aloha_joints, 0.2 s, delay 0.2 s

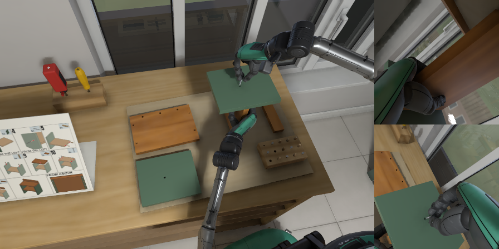R joints 103 22 -78 74 76 -74 29, 613 -13 280, -1 0 -100, 91 41 0, 1, tips 15 38 124, 23 52 126, 7 55 125, -9 40 65, -22 39 58. L joints 30 23 -38 100 60 -14 -118, 605 -13 150, 99 -16 6, 16 99 1, 14, tips 15 -31 124, 21 -60 126, 4 -61 125, -12 -60 122, -28 -59 110. Torso joints 276. Base. Camera 206 349 880, 46 -20 -87, -39 -92 1
[0.516, 0.399, -0.661, 1.747, 1.053, -0.236, -2.068, 0.15, 0.015, -0.031, 0.124, 0.021, -0.060, 0.126, 0.004, -0.061, 0.125, -0.012, -0.060, 0.122, -0.028, -0.059, 0.110, 1.803, 0.387, -1.364, 1.295, 1.327, -1.288, 0.504, 0.01, 0.015, 0.038, 0.124, 0.023, 0.052, 0.126, 0.007, 0.055, 0.125, -0.009, 0.040, 0.065, -0.022, 0.039, 0.058, 0.276, 0.000, 0.000, 0.000]

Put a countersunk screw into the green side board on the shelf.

[0.518, 0.401, -0.663, 1.746, 1.057, -0.233, -2.069, 0.00, 0.016, -0.043, 0.121, 0.020, -0.054, 0.124, 0.004, -0.060, 0.125, -0.012, -0.059, 0.121, -0.028, -0.057, 0.108, 1.790, 0.392, -1.368, 1.308, 1.317, -1.278, 0.513, 0.00, 0.015, 0.039, 0.124, 0.024, 0.052, 0.125, 0.007, 0.055, 0.124, -0.010, 0.040, 0.065, -0.021, 0.039, 0.058, 0.276, 0.000, 0.000, 0.000]
